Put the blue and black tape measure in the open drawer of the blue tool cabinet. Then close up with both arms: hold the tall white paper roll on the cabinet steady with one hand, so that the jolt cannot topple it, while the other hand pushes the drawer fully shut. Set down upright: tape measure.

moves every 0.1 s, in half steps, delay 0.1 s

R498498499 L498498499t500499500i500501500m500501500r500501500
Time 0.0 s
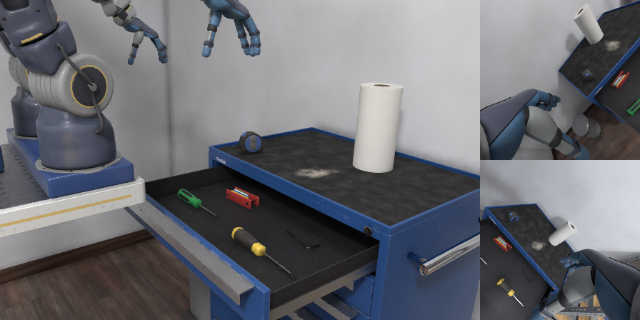C518 R498516464500600500581500559081t513490603i518589604m503590605r489590602e406449418 L439530556500600500419500441081t513510603i518411604m503411605r489410602e365443495

L513498500498506499500t500489501i500511501m500512500r500512500
L535500503497516501500t500488503i500506502m500504501r500507500
L561500508495528503500t500493501i500506501m500504500
L582498513491538501500t500497500i500503500m500501500r500504500
L600498515490544503500t500484500i500510500m500506499
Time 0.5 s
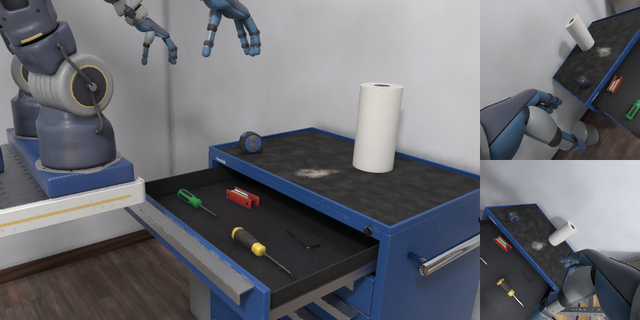C518 R498516464500600500581500559081t513490603i518589604m503590605r489590602e406449418 L451530558498600496410497458068t513500605i518420606m503417606r489418602e373441508

L609500516490548503500t500499499i500501499m500504500
L613500515489550502500t500497500i500501500m500502500
L615500516489552501500t500507499i500497499m500501500
L615506516489554501500
L611514515487556502500
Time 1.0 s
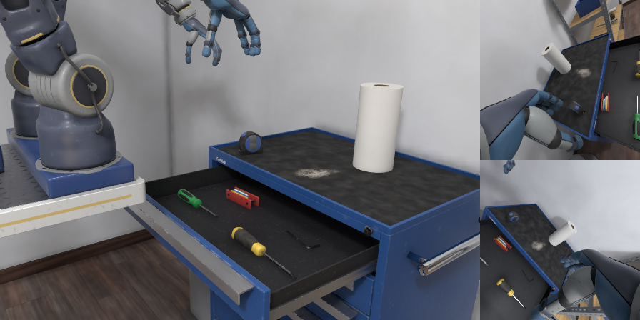C518 R498516464500600500581500559081t513490603i518589604m503590605r489590602e406449418 L482530563491599488400491504062t513497605i518423605m503422605r490422602e414445517

L601528513487558502500
L590542514487558502500
L576554511487558502500
L564566509487558502500
L552580507487558502500
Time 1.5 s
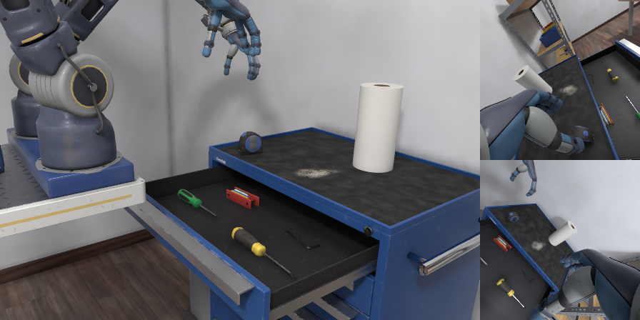C518 R498516464500600500581500559081t513490603i518589604m503590605r489590602e406449417 L506543566480597484418492557064t512499605i518422605m503422605r490422602e444468535

L539594505489558502500
L527602503489556502500
L515604501489552502500
L504592499491544501500
L500570500494532500500
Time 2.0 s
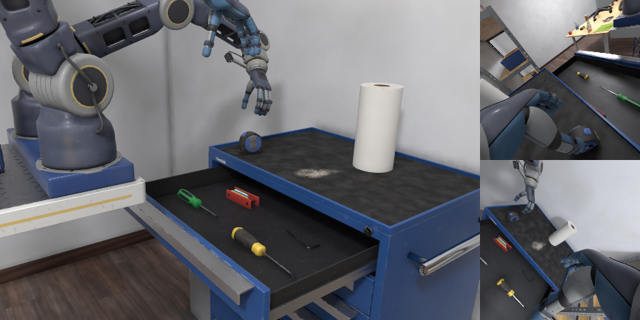C518 R498516464500600500581500559081t513490603i518589604m503590605r489590602e405449417 L512570567470594486456499590064t513499605i518422605m503422605r490422602e459500549

L498542499496520501500
L498518499
hold
hold
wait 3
L496496499
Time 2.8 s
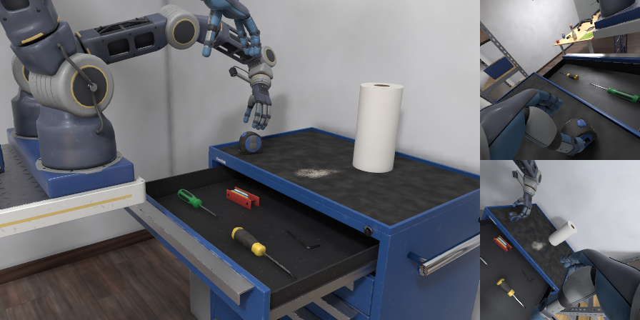C518 R498516464500600500581500559081t513490603i518589604m503590605r489590602e405449417 L512576567468594487464500593064t513499605i518422605m503422605r490422602e460507551

hold
hold
hold
L499520497500506500500t500495500i500506500m500505500r500505500
L499540497500510500500
L499550497500512500500t500495500i500506500m500505500r500505500
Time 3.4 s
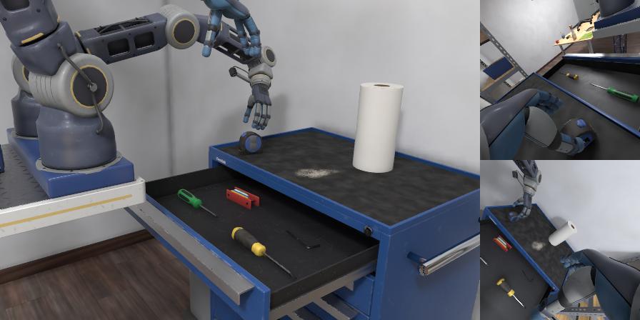C518 R498516464500600500581500559081t513490603i518589604m503590605r489590602e405449417 L512579567468594488466500594060t513497605i518425605m503424605r490424602e461510551

L498546499501512498500t500496500i500506500m500505500r500505500
L496538499501508498500t500496500i500506500m500505500r500505500
L498526499500506500500t500496500i500506500m500505500r500505500
L499514497t500496500i500505500m500505500r500505500
Lt500496500i500505500m500505500r500505500
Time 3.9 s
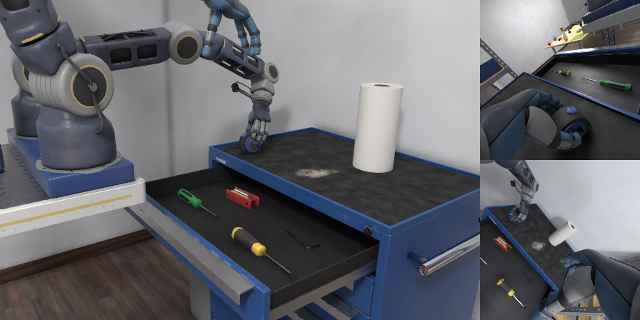C518 R498516464500600500581500559081t513490603i518589604m503590605r489590602e405449417 L512589567467594491474500597045t513491605i518434605m504432605r490432602e462519552

Lt500496500i500505500m500505500r500505500
Lt500496500i500504500m500505500r500505500
Lt500496500i500504500m500505500r500505500
Lt500496500i500504500m500505500r500505500
Lt500501500i500504500m500505500r500505500
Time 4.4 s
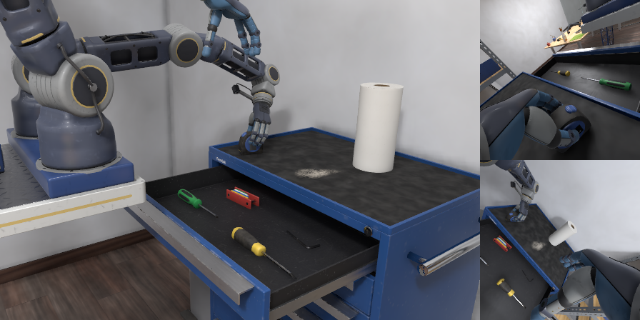C518 R498516464500600500581500559081t513490603i518589604m503590605r489590602e405449417 L512589567467594491474500597033t513486605i518441605m504439605r490439602e462519552

Li500504500m500505500r500505500
Li500499500m500505500r500505500
Lm500505500r500505500
Lt500498500i500501500m500501500r500505500
Lt501488499i500506499m500502499
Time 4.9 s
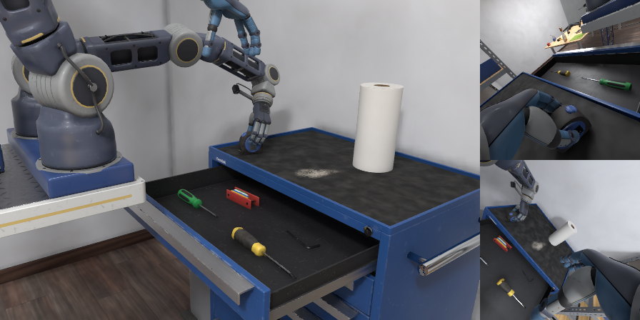C518 R498516464500600500581500559081t513490603i518589604m503590605r489590602e405449417 L512589567467594491474500597032t513488605i518441605m504446606r490447602e462519552

Lt501478495i500512497m500504497r500503499
Lt502472492i500514496m500507497r500505498
L498496499
L498484499500498500500t501473492i499515495m500509497
L496468499500494500500r501505498
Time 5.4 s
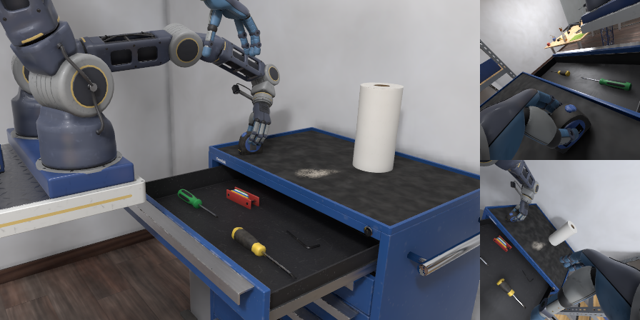C518 R498516464500600500581500559081t513490603i518589604m503590605r489590602e405449417 L512589567467594491474500597027t514484604i518444605m503445605r489448602e462518552

L496444492501490498500e498444487
L498426482501486498500
L493430451502480501500
L485450419499476502500
L482474397500478500500
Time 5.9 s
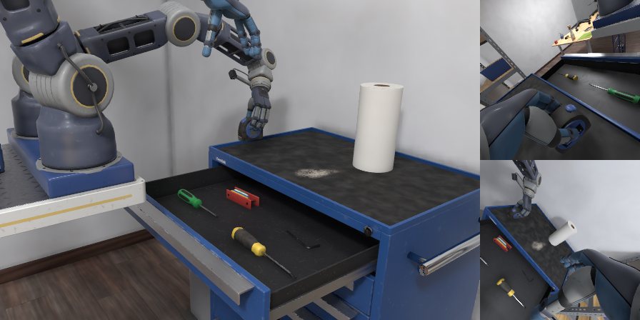C518 R498516464500600500581500559081t513490603i518589604m503590605r489590602e405449417 L511575559469594487461500592026t514484605i517444605m503446605r489448602e460496544

L482492390500480500500
L483500389500480500500e488438435
L482502390500480500500
L482502390500480500500t499474492m501508497
L483504389500480500500
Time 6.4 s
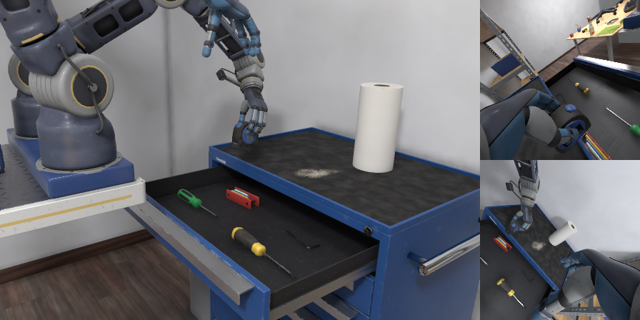C518 R498516464500600500581500559081t513490603i518589604m503590605r489590602e405449418 L507574530472594481444500583026t514484605i517444605m503446605r490448602e455478527

L482512390500480500500
L482524397500478500500e493478453
L485550415500476500500e508500465
L488576435500476500500
L491596463500478500500
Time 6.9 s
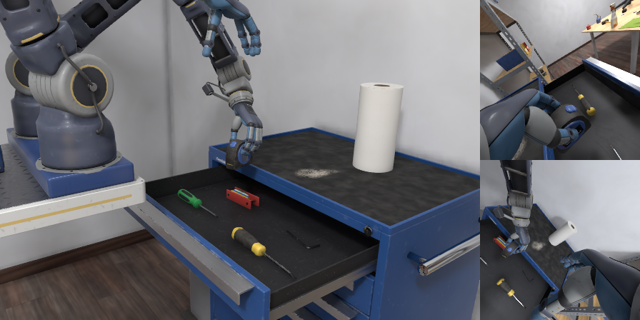C518 R498516464500600500581500559081t513490603i518589604m503590605r489590602e406449418 L504583504476594475428500569026t513484605i517445605m504446605r490448602e456475517

L494604485500480500500
L497598497500486500500e541570516
L498586499501492498500e536568512
L498566499e527556509
L499546502
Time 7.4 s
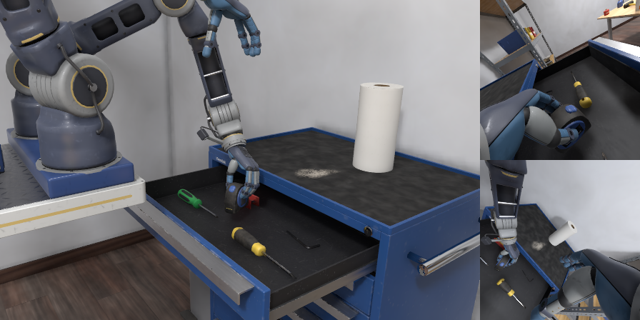C518 R498516464500600500581500559081t513490603i518589604m503590605r489590602e405449417 L503609500480594472419500559026t513484605i517445605m504446605r490448602e465492521

L500522500500500500500
L498504499
hold
hold
hold
L498500499
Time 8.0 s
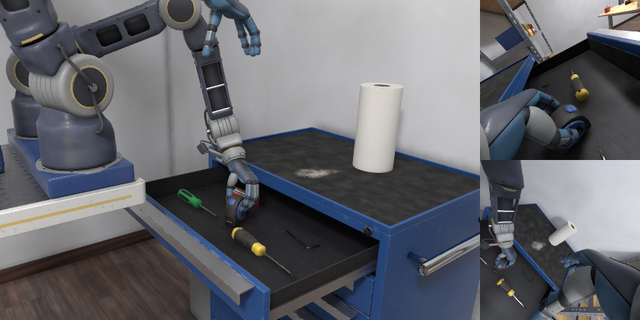C518 R498516464500600500581500559081t513490603i518589604m503590605r489590602e405450417 L503614500480594472419500559026t513484605i517445605m504446605r490448602e467495522

L498506499
L498508499
L500508500
L498508499
L497508501
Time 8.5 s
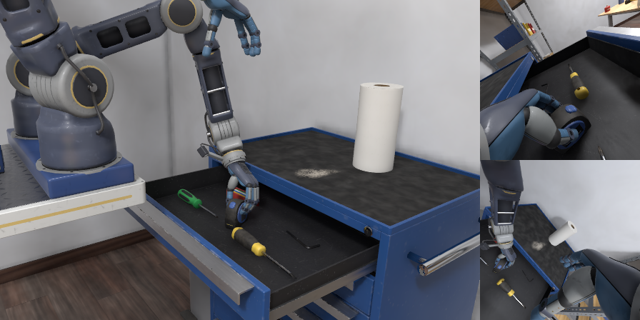C518 R498516464500600500581500559081t513490603i518589604m503590605r489590602e405450417 L503616500480594472419500559026t513485605i517445605m504446605r490448602e467497522

L498496499
hold
hold
hold
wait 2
R501514484502500501500t500507501i500492501m500492500r500492500 L496498501t500482496i500509498m500505499r500503499
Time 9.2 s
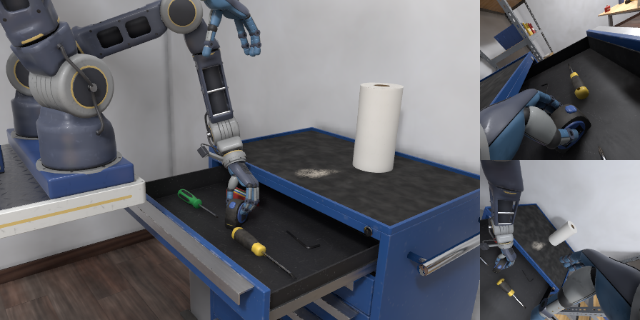C518 R498516464500600500581500559081t513490603i518589604m503590605r489590602e405450418 L503616500480594472419500559026t512485604i517445605m504446605r490448602e467497522

R507532467503500503500t500512501i500488501m500488500r500488500 Lt500496500i500502500m500501500r500501500
R514554446507500504500t500508501i500488501m500488500r500488500 Lt500502500i500499500m500499500r500498500
R517568430507500504500t500505500i500496500m500495500r500496500 Lt500504500i500497500m500497500r500496500
R516578421509500505500t500501500m500499500r500497500 Lt500505500i500493500m500491500r500492500
R513584418508500507500t500512501i500495500m500498500 Lt500516499i500480500m500482500r500479500
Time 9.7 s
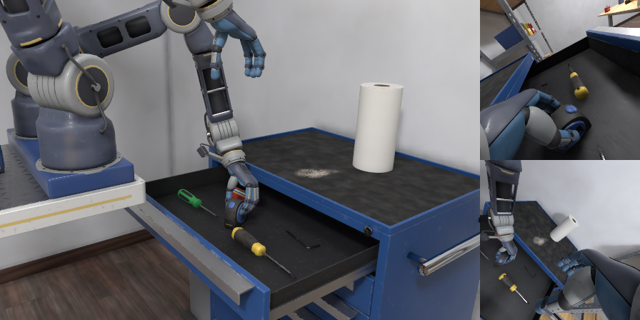C518 R502529451496600505581500559065t513500605i518577606m503578605r490578602e413453408 L503616500480594472419500559032t513488605i518443605m503444605r489445602e467497522

R507588416508500507500t500503500i500499500 Lt500510500i500483500m500483500
R497590416508500507500t500513500i500494500m500496500 L498496499t500505500m500487500r500486499
R485592419511502506500t500497500i500501500m500499500 L498474499t500499500
R475590424510502508500t500496500i500502500 L498448499498498499500r500498500
R463590428508500507500m500501500 L497420501492490499500
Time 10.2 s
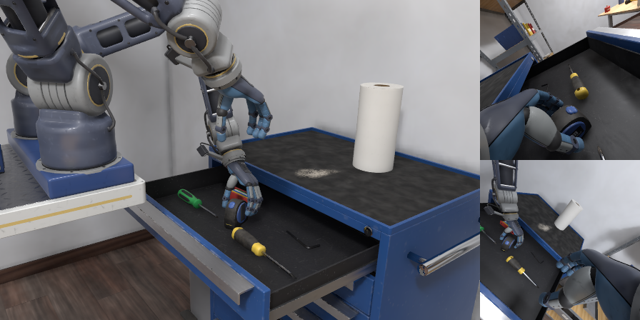C518 R502554430490598515581500559054t513508605i518573606m503575605r490576602e419468387 L503613500480594472419500559061t512498605i518425605m503424606r489424602e465492522

R455588432508500507500t500497499 L497402503484482499500
R444586435508500507500 L502396507474474495500
R436584440508500507500 L508400513468468495500
R432582445508500507500 L528416531465464497500
R433576450508500507500 L548434544465464497500e484492535
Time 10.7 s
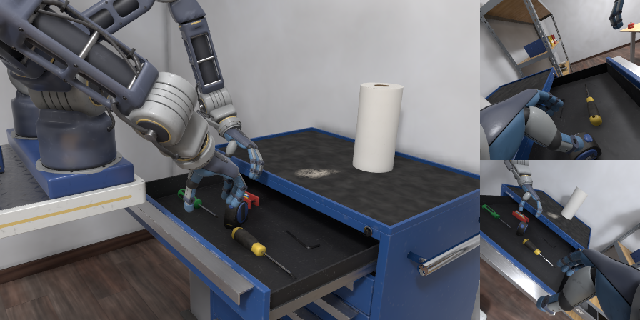C518 R488578413483596523581500559060t513503604i518576606m503575605r490576602e410488374 L505587502491586450408513538060t513497605i518425605m503424606r489424602e455477529

R442564459507500504500 L565452556467464497500
R455548470505500504500e482524492 L574462561468466495500
R474526483e503502499 L577466564468466495500
Re504494501 L577466564468466495500
L576466562468464495500
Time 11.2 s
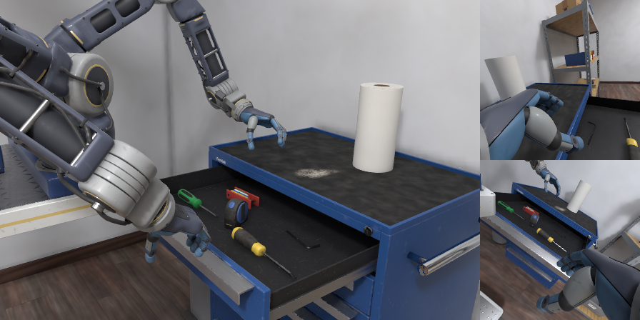C518 R477591405480594528581500559060t513503604i518576606m503575605r490576602e406495372 L525575517514567427402522501060t513497605i518425605m503424606r489424602e455483539

L576466562468464495500
L576466562468466495500
L576466562468466495500
L577466560468464495500
L577466560468464495500
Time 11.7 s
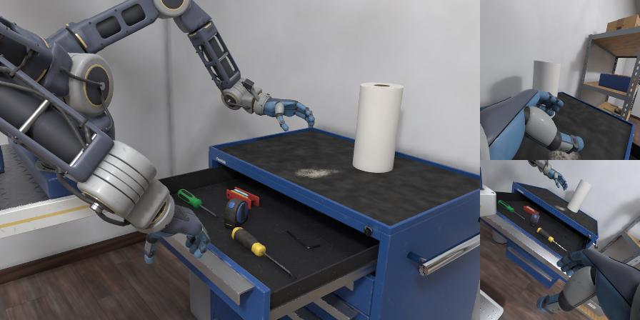C518 R477591405480594528581500559060t513503604i518576606m503575605r490576602e406495372 L547566534541542419409520464060t513497605i518425605m503424606r489424602e456492547

L577466558468464493500
L577466558468464495500
L576466557468464495500
L574466557470466496500
L564472547473470497500
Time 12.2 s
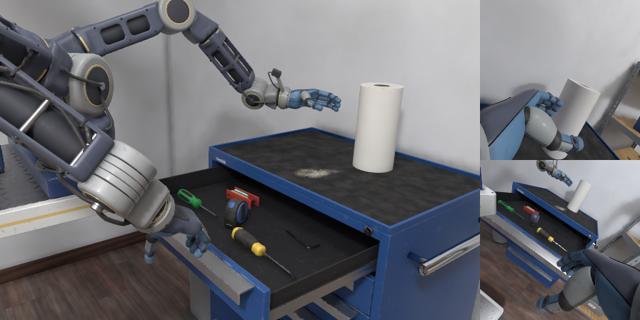C518 R477591405480594528581500559060t513503604i518576606m503575605r490576602e406495372 L570556550568516428427508432060t513497605i518425605m503424606r489424602e460502549

L549476536480476497500
L525486519488486498500
L507494504496494499500
hold
hold
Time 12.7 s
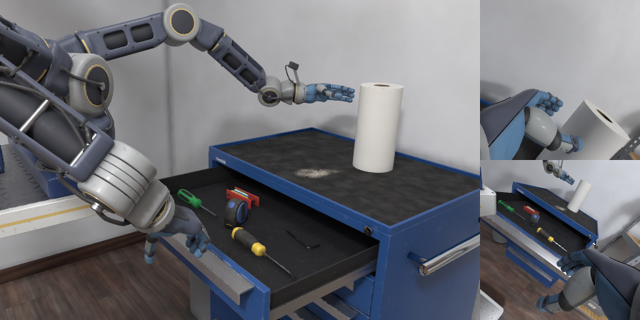C518 R477591405480594528581500559060t513503604i518576606m503575605r490576602e406495372 L579552557578507437437500422060t513497605i518425605m503424606r489424602e462506548

hold
hold
R496498499
R494496498
hold
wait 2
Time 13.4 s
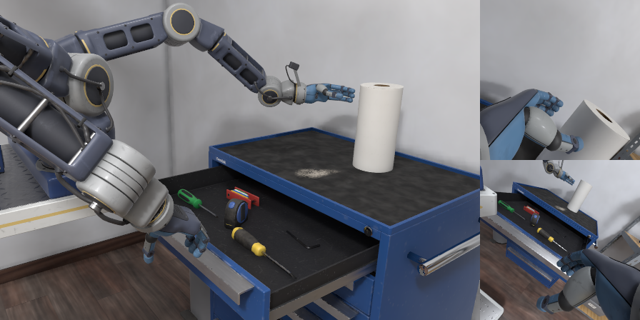C518 R476590404480594528581500559060t513503604i518576606m503575605r490576602e405495372 L579552557578507438437500422060t513497605i518425605m503424606r489424602e462506548

Lt500501500i500498500
Lt500509499i500489497m500494498r500497499
Lt500521495i500476492m500484495r500488497
Lt499528489i500470487m500474491r500480495
Lt499525487i500476487m500474489r500472489
Lt499516489
Lt501507493m500489493
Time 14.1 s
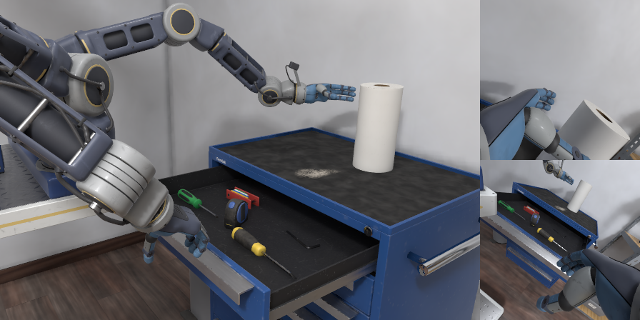C518 R476590404480594528581500559060t513503604i518576606m503575605r490576602e405495372 L579552557578507437437500422081t512527594i518393592m503397596r489400595e462506548

Lr500493495
Lt501501498
L502498494
L512502483
L522504474
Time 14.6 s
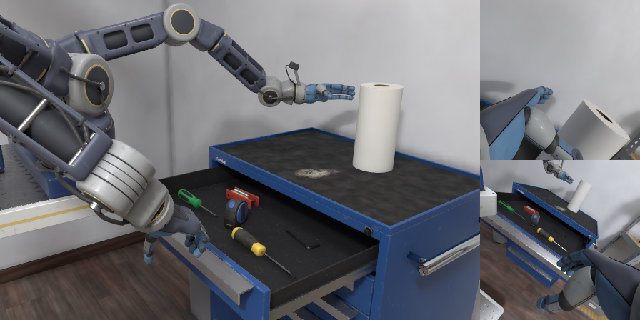C518 R476590404480594528581500559060t513503604i518576606m503575605r490576602e405495372 L580552556578507437437500422081t513531589i518390590m503389591r489390588e463507547

L530504468
L535504465
L535502465
L534502467
L534500469
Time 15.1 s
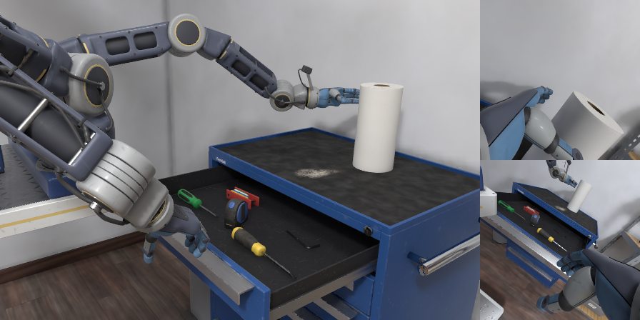C518 R476590404480594528581500559060t513503604i518576606m503575605r490576602e405495372 L589554548578507437437500422081t513531589i518390590m503389591r489389588e467515541

L530500474
L522500480
L513498487
L504496495
hold
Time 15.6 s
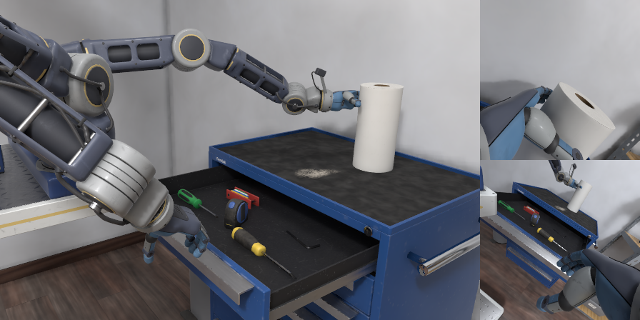C518 R476590404480594528581500559060t513503604i518576606m503575605r490576602e405495372 L596554542578507437437500422081t513531589i518390590m503389591r489389588e470522537

hold
R494510506 Lt500497503i500505504m500505504r500505504
R490520511 Lt500495504
R489526515 Li500505504m500505504r500505504
R487530514 Lt500497503i500505504m500505504r500505504
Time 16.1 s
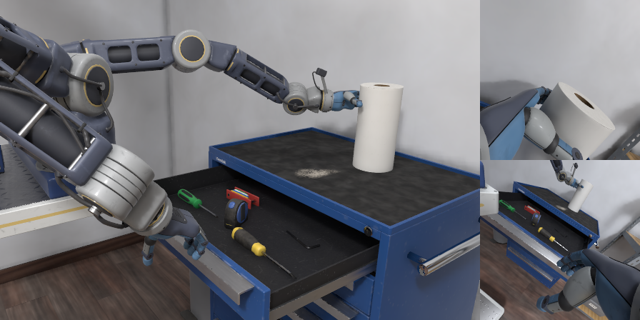C518 R475593406480594528581500559060t513503604i518576606m503575605r490576602e406497371 L596555542578507437437500422081t513528592i518394593m503393594r489393592e470522537

R484532516 Lt500498502i500505504m500505504r500505504
R483534518 Li500505504m500505504r500505504
R486534516 Lt500498502i500505504m500505504r500506504
R486534516 Lt500497502i500501500m500506503r500506504
R483534518 Lt500496503m500506504r500506503
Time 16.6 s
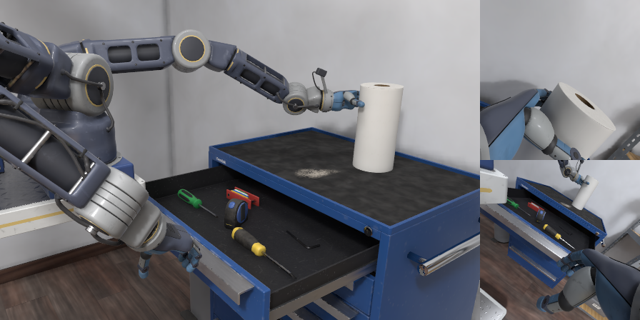C518 R472603411480594528581500559060t513503604i518576606m503575605r490576602e407502368 L596555542578507437437500422081t513525595i518400598m503400600r489401597e470522537

R483532518 Lt500495503i500499499m500506503r500506503
R488532517 Lt500495503m500503502r500506503
R492530518 Lt500495503i500499500m500499499r500505503
R495526520 Lt500497501i500501500m500501500r500501500
R500522519 Lt500496501i500503501m500503500r500502501
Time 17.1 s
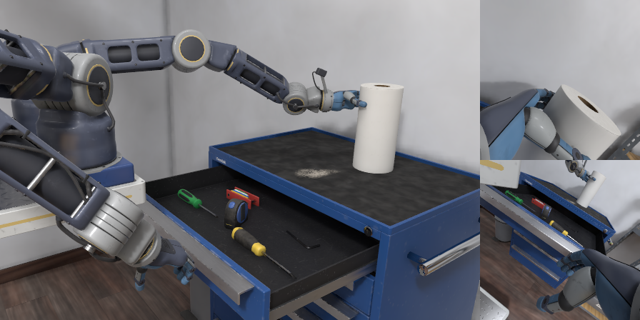C518 R469612416480594528581500559060t513503604i518576606m503575605r490576602e410508366 L596555542578507437437500422081t513520599i518399598m503405603r489407601e470522537

R509514518 Lt500492502i500505502m500505501r500503501
R516508520 Lt500491503i500505502r500503501
R522502522 Li500505502m500505502r500504501
R528500522 Lm500506502
R538498530 Lt499493503
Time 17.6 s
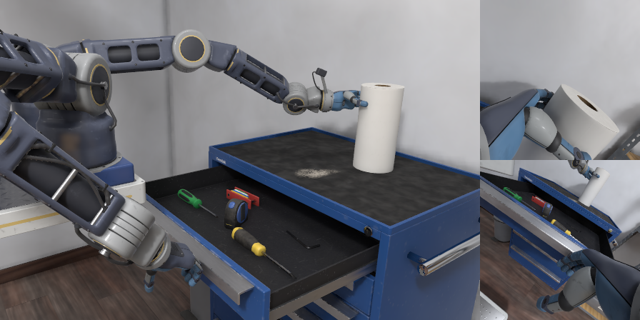C518 R473615421480594528581500559059t513503604i518576606m503573606r490576602e419510365 L596555542578507437437500422081t513516600i518405600m503406603r489407601e470522537

R552500541 Lt499493503i500502502m500507502
R567500550m500505499
R577498558 Lt499491503i500503502
R584498562m500506499 Lt499489503i500504502m500506502
R586498563 Lm500507502
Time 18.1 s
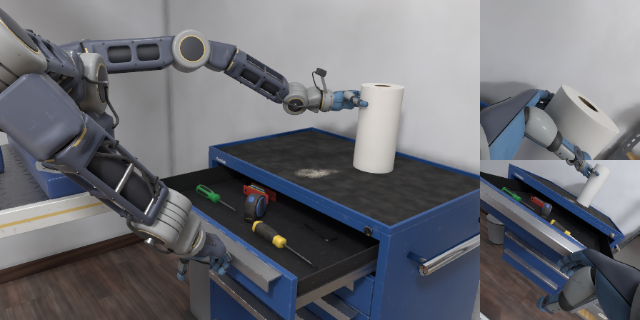C518 R490615433480594528581500559059t513503604i518576606m503573605r490576602e445510367 L596555542578507437437500422081t513516601i518407602m503408604r489408601e470522537

R588496564m500506499 Li500504501
R586496563
R586496563 Lt498492502i500504501r500503501
R586496563m500505500
R583496560
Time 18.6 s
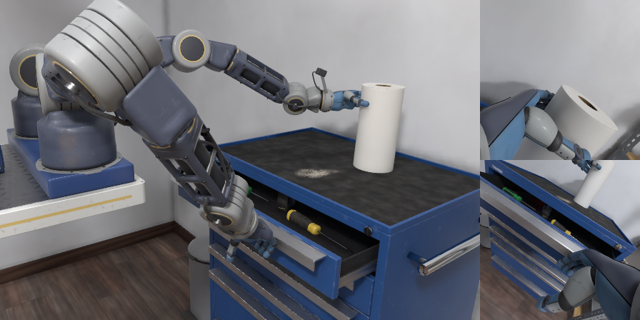C518 R512615450479594528581500559060t513503604i518576606m503575605r490576602e473511379 L596555542578507437437500422081t513513602i518408602m503408605r489409601e470522537

R574496555m500505500
R560496546
R547496535
R533496526m500502499 Lt498494501r501503501
R527496520
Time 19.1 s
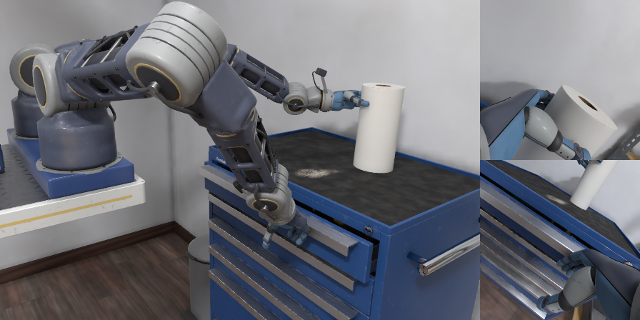C518 R529615461479594528581500559061t513503604i518576606m503578605r490576602e486512389 L596554542578507437437500422081t513512602i518408602m503409605r489409602e470522537

R524496517
R520496515m501501500
R509496510m500498500
Rm500499500 Lt497495501i500504502r500504501
Rm500501500
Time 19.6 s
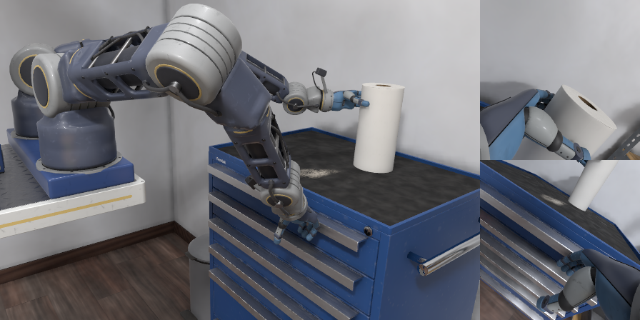C518 R533615465480594528581500559059t513503604i518576606m503574605r490576602e489512392 L596555542578507437437500422081t513512602i518409602m503409605r490410602e470522537

hold
R500498500 Lt498496501i500503501m500504501
R491496495m501504500 Lt500498500i500501500m500501500r500501500
R481492487 Lt500501499i500498499m500498499r500498500
R469486479m500502500 Lt500503498i500496498m500496498r500496498
R463482473m500499500 Lt498504498i500494497m500494497r500494497
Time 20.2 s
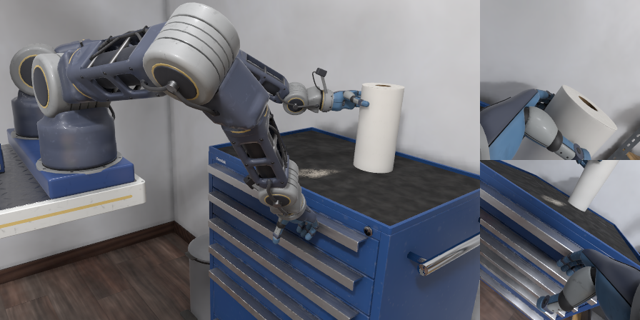C518 R531614463480594528581500559061t513503604i518576606m504577605r490576602e486510390 L596555542578507437437500422081t513514601i518408602m503408605r490409602e470522537

R456480468 Lt500512493i500484488m500483488r500485490
R450478466 L496496501t501517484i500485489m500486489r500482487
R452478467 L484496509t498513489m500489491
R459482471 L471494522t500509492m500494495
R467486478 L454492537t505511492i500498499
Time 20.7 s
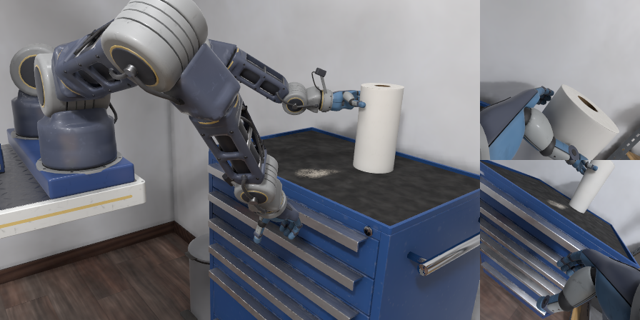C518 R519609455480594528581500559060t513503604i518576606m504576605r490576602e475505382 L594555544578507437437500422081t509524594i518392591m503392593r490390589e469518539

R474490483 L438492546t502504497
R484494490 L428490556
L426492557
L435492550
L449494538
